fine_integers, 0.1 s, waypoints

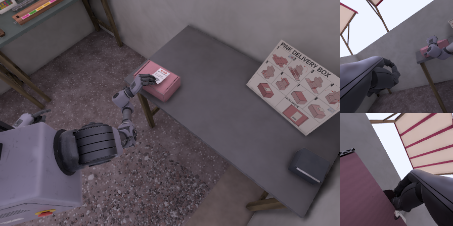R 521 -430 919, 9 -96 -27, 20 -25 95, 0, tips 15 41 124, 21 51 125, 5 53 125, -11 47 120, -28 49 109. L 420 176 913, 31 -47 -83, -71 47 -53, 0, tips 33 -78 95, 26 -110 121, 5 -40 64, -11 -37 59, -27 -36 55. Base. Camera -189 -409 1810, 47 -6 -88, -25 -97 -6
52141,-43028,91855,18300,2486,-593,0,1487,4088,12351,2078,5121,12480,500,5252,12500,-1074,4659,12027,-2844,4885,10936,42046,17647,91299,-13079,26326,-9038,0,3273,-7824,9461,2647,-11027,12132,500,-4027,6375,-1119,-3716,5892,-2685,-3623,5464,0,0,0

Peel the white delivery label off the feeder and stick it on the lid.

51655,-43317,91455,18889,3273,-820,0,1604,5257,11953,1983,4293,12120,500,4871,12303,-1081,4657,12023,-2828,4884,10935,42016,17658,91356,-13079,26325,-9040,0,3355,-7841,9453,2683,-11071,12094,500,-4034,6377,-1098,-3722,5896,-2674,-3562,5547,-8,-19,-1
